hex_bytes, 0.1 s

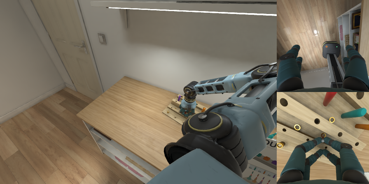R 327 589 452, 15 99 2, 96 -14 -24, 1, tips 19 -8 130, 19 9 130, -19 5 130, -19 -5 130. L -476 292 81, 0 100 0, 70 0 72, 112, tips 19 66 131, 19 -66 131, -19 -66 131, -19 66 131. Base. Head -46 41. Camera 633, 0 66 75, 100 0 0

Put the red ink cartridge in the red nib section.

7F97EC7F48027977F1FFF800800800800800800800800800800800800800800800800800800000800800800800800800800800800800800800800800800800800
